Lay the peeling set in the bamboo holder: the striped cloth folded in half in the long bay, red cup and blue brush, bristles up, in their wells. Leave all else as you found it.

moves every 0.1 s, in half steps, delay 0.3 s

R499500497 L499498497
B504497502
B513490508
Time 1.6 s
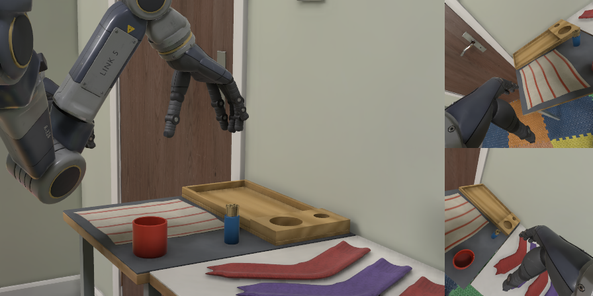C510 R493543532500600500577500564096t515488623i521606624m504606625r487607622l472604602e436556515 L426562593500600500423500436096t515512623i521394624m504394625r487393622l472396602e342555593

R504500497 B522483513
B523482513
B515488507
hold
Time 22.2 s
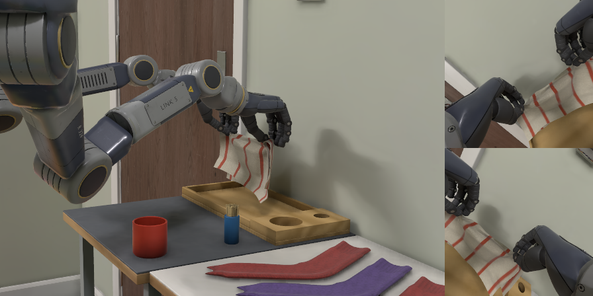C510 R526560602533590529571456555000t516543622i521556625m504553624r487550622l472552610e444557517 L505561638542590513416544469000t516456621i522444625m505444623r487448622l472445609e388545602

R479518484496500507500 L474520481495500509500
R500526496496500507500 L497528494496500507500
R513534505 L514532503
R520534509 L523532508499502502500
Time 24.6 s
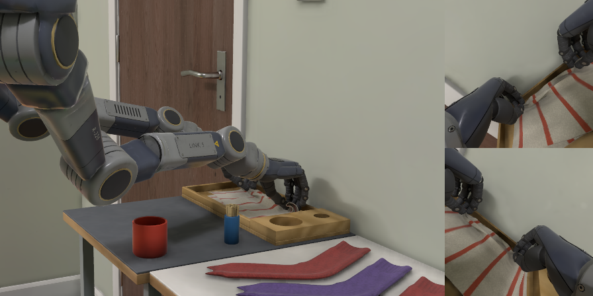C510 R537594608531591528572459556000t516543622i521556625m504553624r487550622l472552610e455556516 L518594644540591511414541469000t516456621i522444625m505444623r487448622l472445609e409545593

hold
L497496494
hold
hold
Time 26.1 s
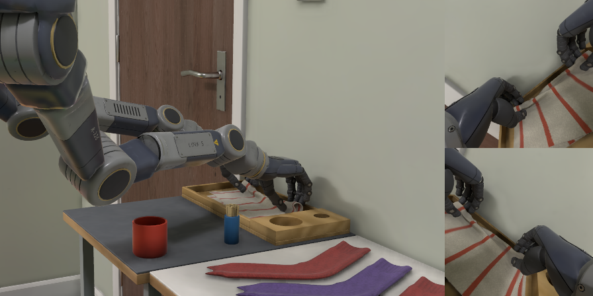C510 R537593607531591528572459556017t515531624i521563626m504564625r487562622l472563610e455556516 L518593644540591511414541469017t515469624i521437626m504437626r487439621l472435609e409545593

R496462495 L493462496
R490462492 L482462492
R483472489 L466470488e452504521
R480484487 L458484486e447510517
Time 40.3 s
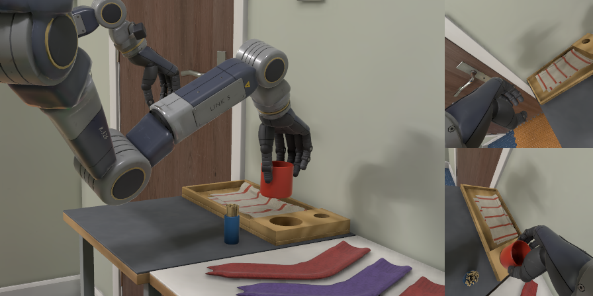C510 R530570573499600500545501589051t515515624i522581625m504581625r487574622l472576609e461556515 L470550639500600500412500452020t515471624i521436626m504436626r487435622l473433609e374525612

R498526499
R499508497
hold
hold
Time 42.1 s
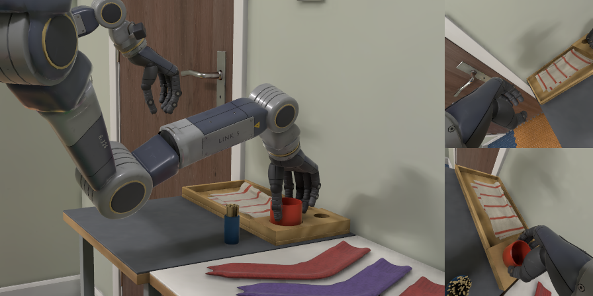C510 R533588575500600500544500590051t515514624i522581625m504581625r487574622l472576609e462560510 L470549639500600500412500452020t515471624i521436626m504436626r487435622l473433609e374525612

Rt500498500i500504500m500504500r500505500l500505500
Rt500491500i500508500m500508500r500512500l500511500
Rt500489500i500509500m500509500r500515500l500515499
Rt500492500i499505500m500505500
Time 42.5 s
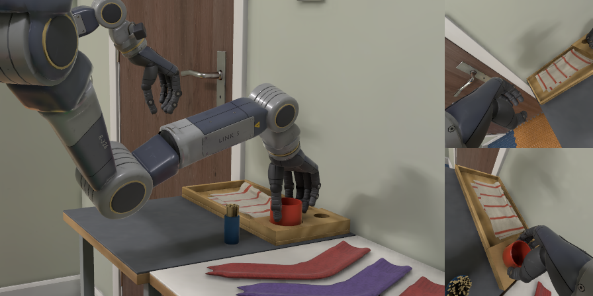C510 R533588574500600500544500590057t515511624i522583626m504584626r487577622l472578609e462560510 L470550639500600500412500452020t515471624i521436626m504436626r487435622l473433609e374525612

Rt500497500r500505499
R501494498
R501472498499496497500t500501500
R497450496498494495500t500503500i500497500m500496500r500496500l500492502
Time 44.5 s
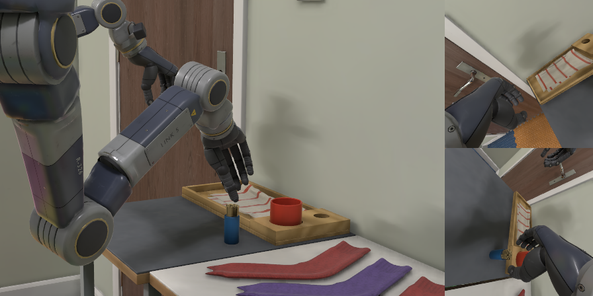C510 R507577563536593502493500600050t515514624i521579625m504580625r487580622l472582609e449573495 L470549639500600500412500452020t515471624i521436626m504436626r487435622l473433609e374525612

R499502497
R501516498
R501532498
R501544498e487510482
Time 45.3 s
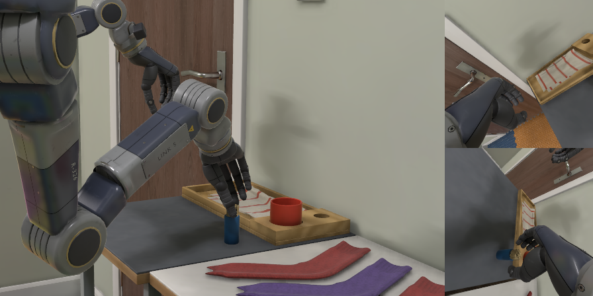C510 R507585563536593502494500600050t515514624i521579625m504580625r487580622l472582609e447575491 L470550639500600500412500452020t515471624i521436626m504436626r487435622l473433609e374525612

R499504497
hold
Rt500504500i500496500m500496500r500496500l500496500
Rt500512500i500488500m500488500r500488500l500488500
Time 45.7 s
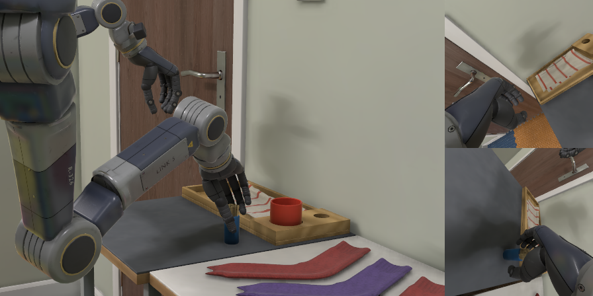C510 R507590563536593502494500600050t515514624i521579625m504580625r487580622l472582609e446577487 L470549639500600500412500452020t515471624i521436626m504436626r487435622l473433609e374525612

Rt500512500i500488500m500488500r500488500l500488500
Rt500511500i500488500m500488500r500488500l501489500
Rt500509500i500495500m500495500r500495500
Rt500503500m500495500r500495500l500494500
Rt500504499i500497499m500499499r500495500l500495500
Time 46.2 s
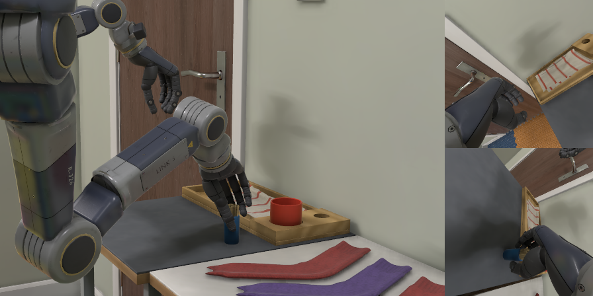C510 R507590563536593502494500600028t515525624i521568625m504568625r487569622l472570609e446577487 L470549639500600500412500452020t515471624i521436626m504436626r487435622l473433609e374525612

Rt501513495i500492497m500496498
Rt502523492i500487496m501494497
Rt502524492i499487496
Rt502519494m501493498r500499500l500499500
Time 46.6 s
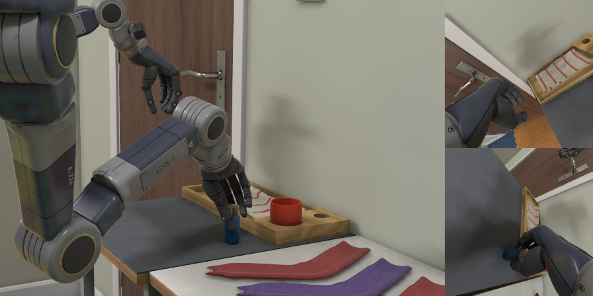C510 R507590563536593502494500600023t515527625i521565625m504565625r487562622l472563609e446577487 L470549639500600500412500452020t515471624i521436626m504436626r487435622l473433609e374525612

Rt501514496i499489497m500493498
hold
hold
R499472497500498500500t501515495
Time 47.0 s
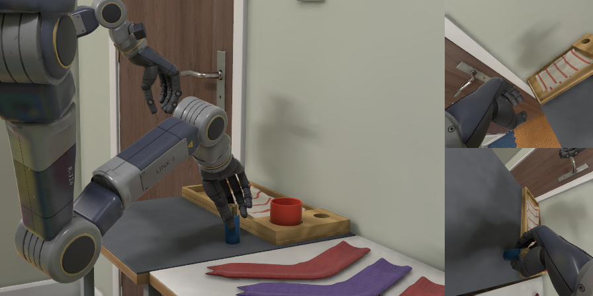C510 R507590563536593502494500600020t515530624i521565625m504565625r487560622l473561609e446577487 L470549639500600500412500452020t515471624i521436626m504436626r487435622l473433609e374525612

R499442497500496500500
R503424499500496500500
R511420501500494500500
R536432513500488500500
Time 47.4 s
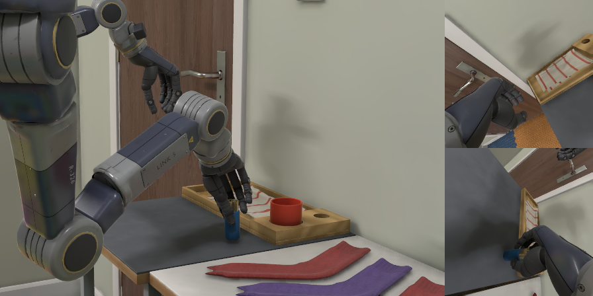C510 R507586563536593502493500600020t515529624i521565625m504565625r487559622l473561609e446576488 L470549639500600500412500452020t515471624i521436626m504436626r487435622l473433609e374525612

R562454528500484500500
R581476535500480500500t501517495e559446558
R591492538502478501500t502519494i499488496e564444549
R591498541502478501500t502522493i499487496m501492497
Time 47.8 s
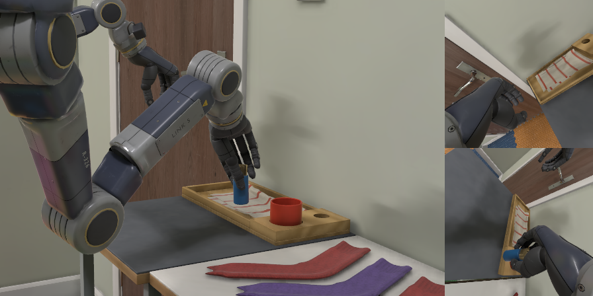C510 R512571565536593505486501599020t515529624i521564625m504565625r487559622l473561609e452570499 L470549639500600500412500452020t515471624i521436626m504436626r487435622l473433609e374525612

R591500541501478498500t502523492i499486496
R588500539501478498500
R584504537503480499500
R567520528503484499500
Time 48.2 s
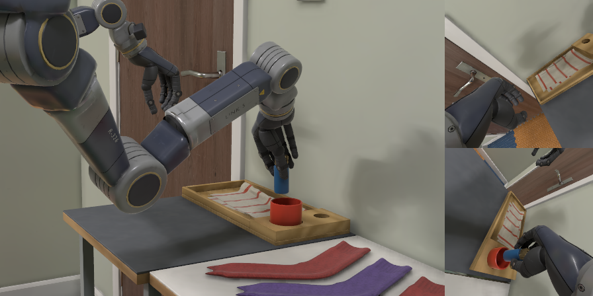C510 R532569575534594510469501595020t515530624i521565625m504565625r487559622l473561609e467558510 L470550639500600500412500452020t515471624i521436626m504436626r487435622l473433609e374525612

R545538518503490499500
R524546511
R507546504501498498500
R498532499t502520494
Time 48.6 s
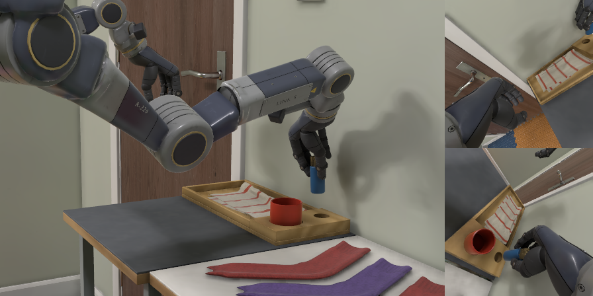C510 R549572583532594515456500590020t515530624i521565626m504565625r487559622l473561609e484542513 L470550639500600500412500452020t515471624i521436626m504436626r487435622l473433609e374525612

R497512496t501514496i500489497m500494498
hold
Ri500490497
hold
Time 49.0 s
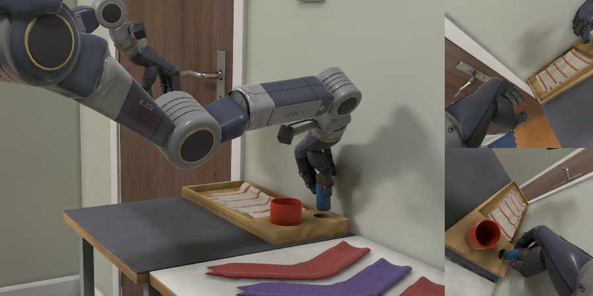C510 R551581584532593516455500589020t515529624i521565626m504565625r487559622l473561609e487541512 L470549639500600500412500452020t515471624i521436626m504436626r487435622l473433609e374525612

hold
R498510499502500505500
R498518499501500510500
R499520497501500507500
R497522496
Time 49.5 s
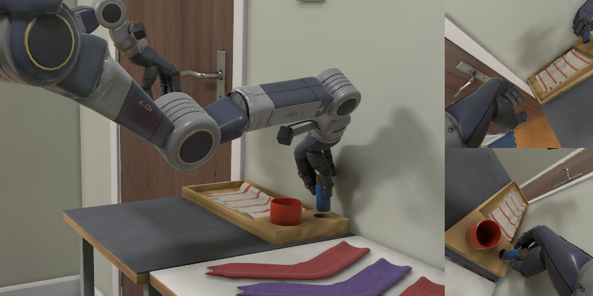C510 R551581584532593516455500589020t515529624i522564626m504565625r487559622l473561609e487541511 L470549639500600500412500452020t515471624i521436626m504436626r487435622l473433609e374525612

R497522496
R499520497
R499512497
hold
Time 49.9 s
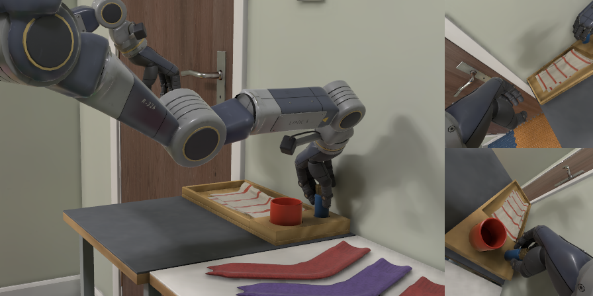C510 R551586584527595516455498589020t515529624i522564626m504565625r487559622l473561609e489540511 L470550639500600500412500452020t515471624i521436626m504436626r487435622l473433609e374525612

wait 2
Rt501511497i499493498m500495498
R497498496t500504499i500497499m500498499
Rt500499500i500501500m500501500r500501500l500501500
Rt500498500i500502500m500502500r500503500l500503500
Rt500497500i500503500m500504500r500504500l500504500
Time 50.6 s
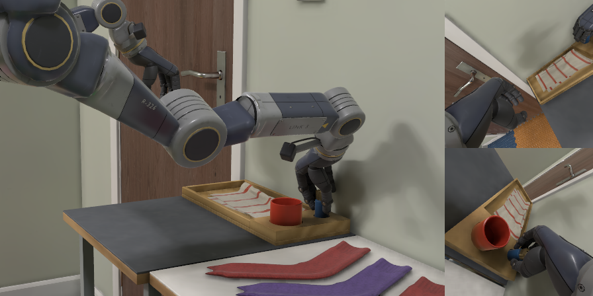C510 R551588584528595516455498589020t515529624i522564625m504565625r487559622l473561609e489540510 L470549639500600500412500452020t515471624i521436626m504436626r487435622l473433609e374525612

Rt500496500i500504500m500504500r500505500l500505500
Rt500491500i500509500m500509500r500513500l500511500
R498492499t500493500r500513500l500511500
R496468498l500510500
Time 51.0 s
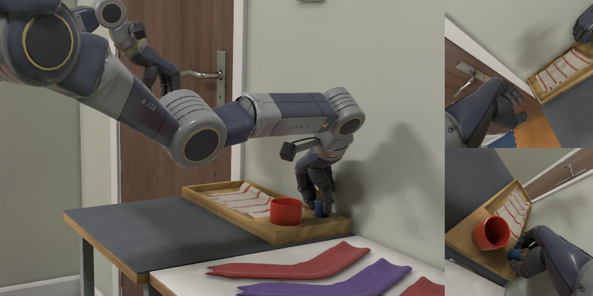C510 R551588584527595516455498589026t515526624i522567626m503567625r487562622l473564609e489540510 L470550639500600500412500452020t515471624i521436626m504436626r487435622l473433609e374525612

R494442494m501501500
R488428489500502500500
R482426483499504502500
R467436468500512504500e465524510
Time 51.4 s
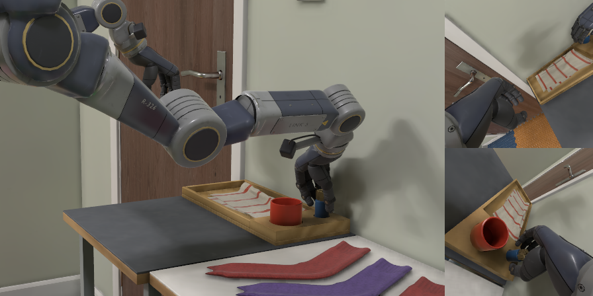C510 R551586584528595516455498589042t515519624i522575626m503576626r487575622l472576610e489540511 L470550639500600500412500452020t515471624i521436626m504436626r487435622l473433609e374525612

R454448452502522505500
R441454440501528507500
R435454435501530507500
R443460441501526507500
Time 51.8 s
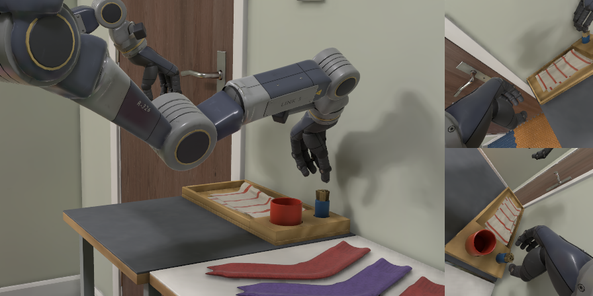C510 R547570580527595515459497591042t515518624i522576626m504576626r487576622l472578610e484543513 L470549639500600500412500452020t515471624i521436626m504436626r487435622l473433609e374525612

R458470456502518505500
R475484475500512504500
R491494488
hold
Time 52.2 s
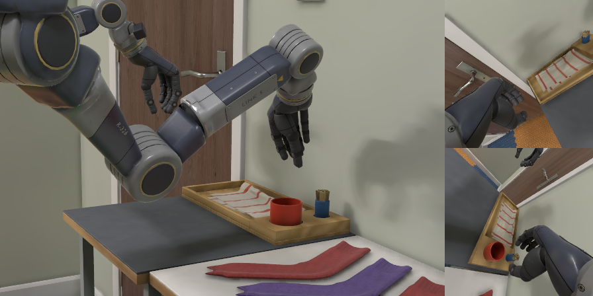C510 R533560567526596511479494598042t515518624i522576626m504576626r487576622l472578610e472554511 L470549639500600500412500452020t515471624i521436626m504436626r487435622l473433609e374525612

hold
hold
hold
hold
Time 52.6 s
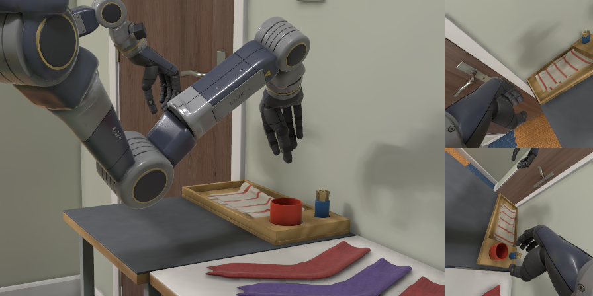C510 R530558564525596510484494599042t515518624i522576626m504576626r487576622l472578610e470556511 L470550639500600500412500452020t515471624i521436626m504436626r487435622l473433609e374525612

hold
hold
hold
hold
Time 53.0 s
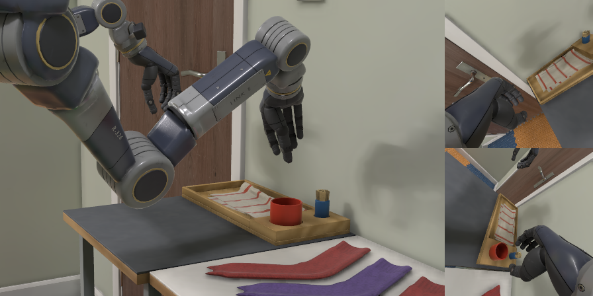C510 R530558564525596510484494599042t515518624i522576626m504576626r487576622l472578610e470556511 L470549639500600500412500452020t515471624i521436626m504436626r487435622l473433609e374525612

hold
hold
hold
hold
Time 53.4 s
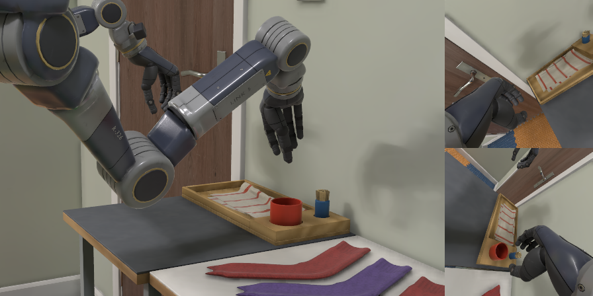C510 R530558564525596510484494599042t515518624i522576626m504576626r487576622l472578610e470556511 L470549639500600500412500452020t515471624i521436626m504436626r487435622l473433609e374525612

done
